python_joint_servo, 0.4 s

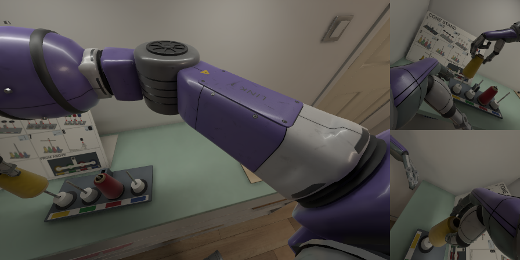R joints 122 -11 -87 68 81 -58 21, 488 272 222, 0 0 -100, 47 88 0, 33, tips 15 21 124, 23 69 126, 6 69 125, -10 43 56. L joints 136 120 -119 104 146 -56 -15, 337 394 176, 6 -86 -50, -100 -7 0, 96, tips 15 12 123, 21 -106 124, 4 -106 125, -13 -107 122. Torso joints 409. Base. Head -29 46. Camera 164 -39 491, 61 -34 -72, -48 -87 0
right.servo_j([2.135, -0.192, -1.516, 1.186, 1.415, -1.018, 0.358])
right.gripper.move(0.033)
right.move_thumb(0.015, 0.021, 0.124)
right.move_index(0.023, 0.069, 0.126)
right.move_middle(0.006, 0.069, 0.125)
right.move_ring(-0.010, 0.043, 0.056)
left.servo_j([2.376, 2.086, -2.076, 1.821, 2.557, -0.970, -0.269])
left.gripper.move(0.096)
left.move_thumb(0.015, 0.012, 0.123)
left.move_index(0.021, -0.106, 0.124)
left.move_middle(0.004, -0.106, 0.125)
left.move_ring(-0.013, -0.107, 0.122)
torso.move(0.409)
base.move(0.000, 0.000, 0.000)
head.move(-0.506, 0.800)

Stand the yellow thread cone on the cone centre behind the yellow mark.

right.servo_j([2.019, -0.190, -1.625, 1.191, 1.322, -0.899, 0.392])
right.gripper.move(0.018)
right.move_thumb(0.016, 0.039, 0.120)
right.move_index(0.022, 0.060, 0.123)
right.move_middle(0.006, 0.061, 0.122)
right.move_ring(-0.010, 0.042, 0.056)
left.servo_j([2.375, 2.087, -2.073, 1.822, 2.557, -0.970, -0.268])
head.move(-0.503, 0.799)
